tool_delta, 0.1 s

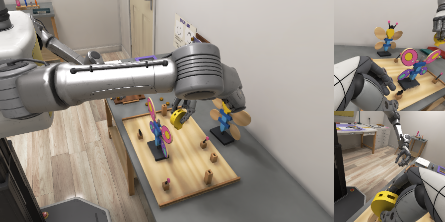R 73 607 760, -30 93 -22, -65 -3 76, 17, tips 16 34 134, 25 67 135, 7 67 135, -11 47 60. L -209 721 1049, 13 64 -76, -98 0 -18, 18, tips 16 -34 134, 25 -68 135, 7 -68 135, -11 -43 71. Base. Camera 901, 3 60 80, 100 -4 0

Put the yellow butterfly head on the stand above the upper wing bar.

R499518500507501482485t499516495i499492497m500492497r500500500 L500500500500500500499t500500500i500500500r500500500 B500500500
